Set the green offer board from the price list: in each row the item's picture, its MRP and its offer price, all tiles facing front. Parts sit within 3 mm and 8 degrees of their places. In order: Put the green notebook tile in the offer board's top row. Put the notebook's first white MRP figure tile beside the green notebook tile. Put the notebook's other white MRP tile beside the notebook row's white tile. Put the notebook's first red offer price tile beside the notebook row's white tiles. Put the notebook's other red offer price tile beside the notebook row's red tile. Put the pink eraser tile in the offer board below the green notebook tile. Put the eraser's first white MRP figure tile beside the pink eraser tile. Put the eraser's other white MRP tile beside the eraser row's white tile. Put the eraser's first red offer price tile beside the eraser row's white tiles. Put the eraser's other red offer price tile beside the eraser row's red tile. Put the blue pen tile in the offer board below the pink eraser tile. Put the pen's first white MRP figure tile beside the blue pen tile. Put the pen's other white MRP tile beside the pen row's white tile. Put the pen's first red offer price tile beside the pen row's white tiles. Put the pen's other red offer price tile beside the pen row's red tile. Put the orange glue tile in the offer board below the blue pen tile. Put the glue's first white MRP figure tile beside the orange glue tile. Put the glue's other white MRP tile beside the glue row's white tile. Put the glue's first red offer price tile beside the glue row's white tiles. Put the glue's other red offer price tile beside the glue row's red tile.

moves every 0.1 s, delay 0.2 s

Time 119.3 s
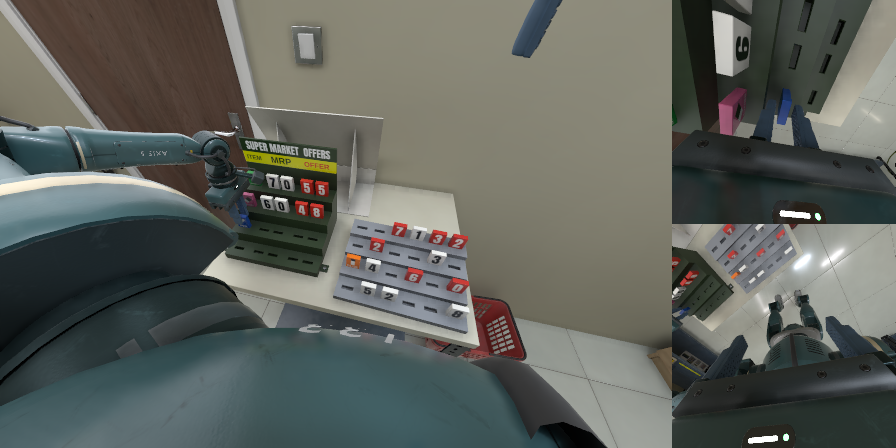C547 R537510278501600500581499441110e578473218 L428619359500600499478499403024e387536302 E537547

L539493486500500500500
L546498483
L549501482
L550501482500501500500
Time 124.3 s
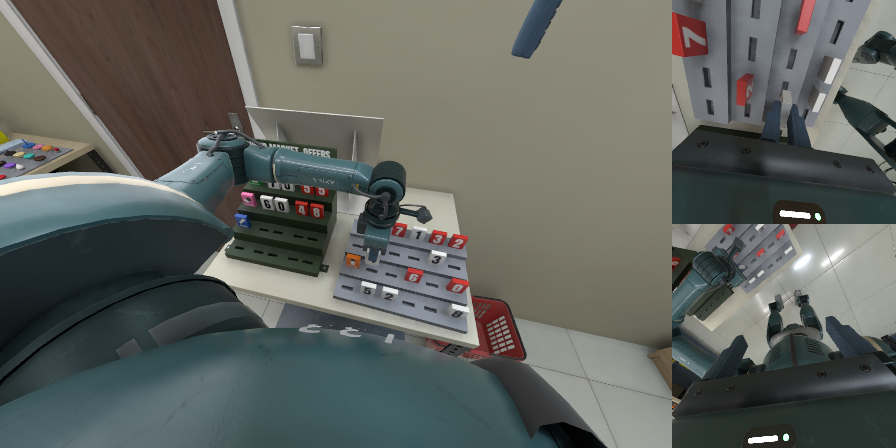C547 R537511278501600500581499441110e578473218 L518615327500600500473500404011e443558340 E537547

L460496516500499500500
L452501519
L448502520
L447502521
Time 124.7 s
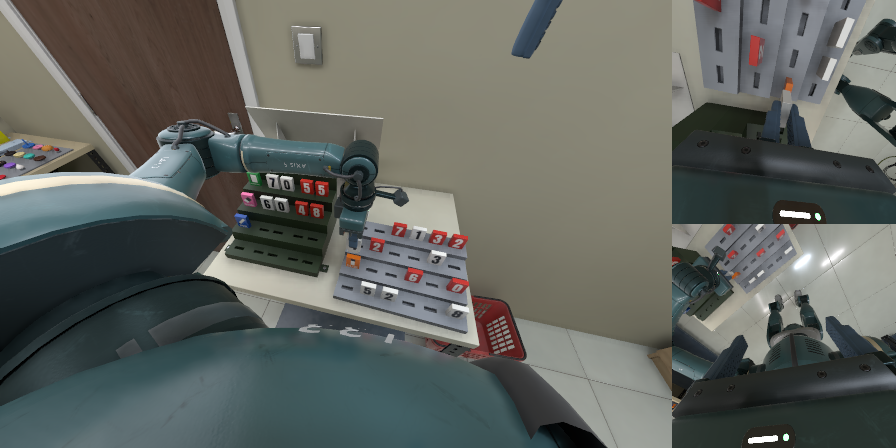C547 R537511278501600500581499441110e578473218 L501612333500600499474499403011e426554336 E537547

L447502521500499501500
L447501521
L448502521501499500500
L447502521
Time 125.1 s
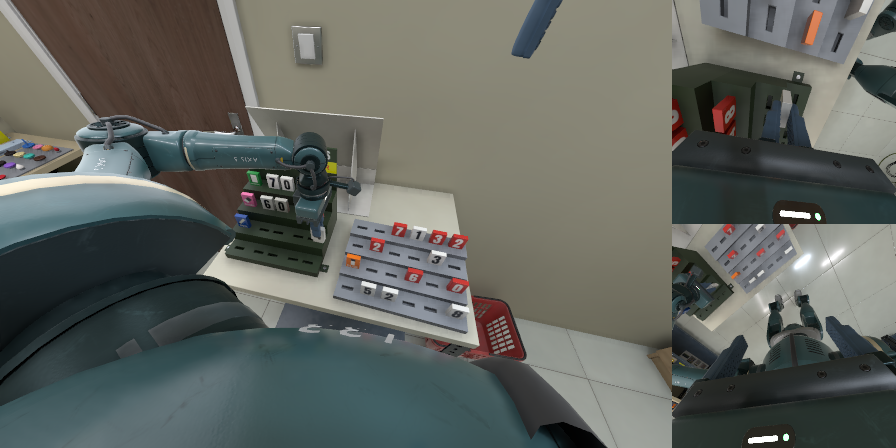C547 R537511278501600500581499441110e578473218 L479612342500600499475499403011e406548325 E537547

L447501521500499501500
L449501520500499501500
L453502519
L460505516
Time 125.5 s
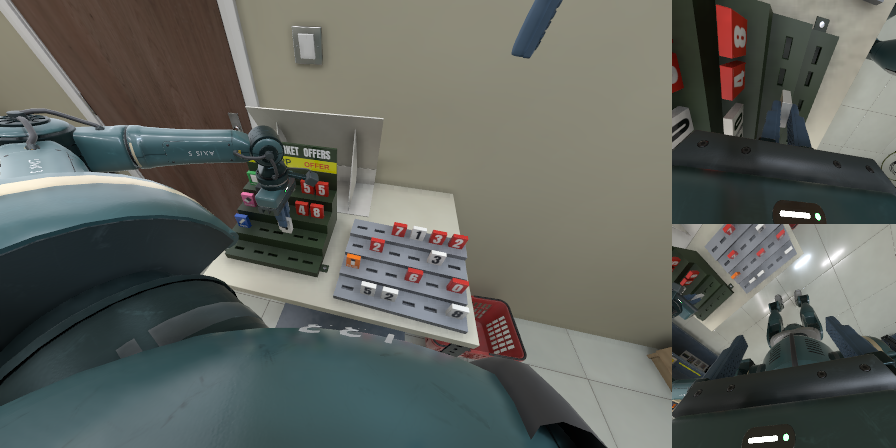C547 R537510278501600500581499441110e578473218 L457613350500600500477500403011e394541313 E537547

L470507512
L483509507
L493510503
hold
